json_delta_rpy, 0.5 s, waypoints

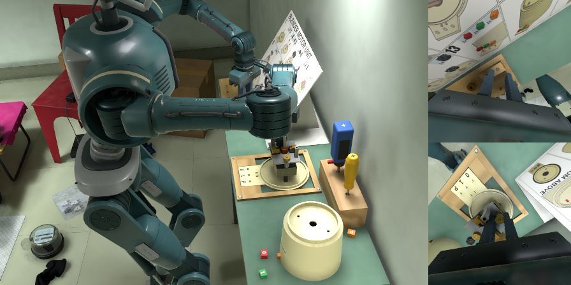R 435 -36 904, 1 0 -100, 48 88 1, 19. L 374 268 852, 0 1 -100, -72 -69 0, 25. Base. Camera 217 -1039 1734, 2 78 -63, 99 -8 -7

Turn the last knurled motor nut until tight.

{"right": {"position": {"x": 0.6, "y": -1.7, "z": 0.0}, "rotation": {"roll": -0.3, "pitch": 0.0, "yaw": 37.9}, "grip": 0.31}, "left": {"position": {"x": 0.0, "y": -0.2, "z": 0.2}}, "base": {"forward": 0.0, "left": -0.2, "turn_left": 0.0}}
